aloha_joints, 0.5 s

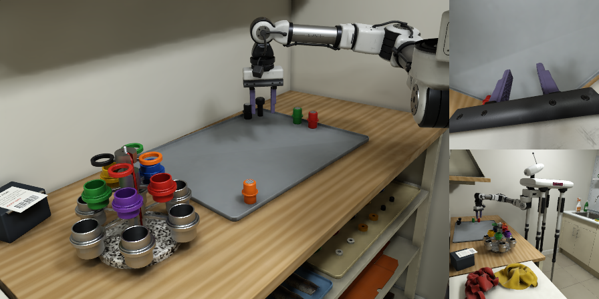R joints 59 95 -82 100 -83 96 -91, 744 -77 130, 0 0 -100, 73 68 1, 45. Torso joints 669. Base. Camera 9 852 541, 63 -65 -41, -73 -68 -5
[1.033, 1.667, -1.437, 1.748, -1.450, 1.680, -1.589, 0.41, 0.669, 0.000, 0.000, 0.000]

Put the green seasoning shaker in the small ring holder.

[1.147, 1.633, -1.484, 1.557, -1.506, 1.658, -1.837, 0.41, 0.669, 0.000, 0.000, 0.000]
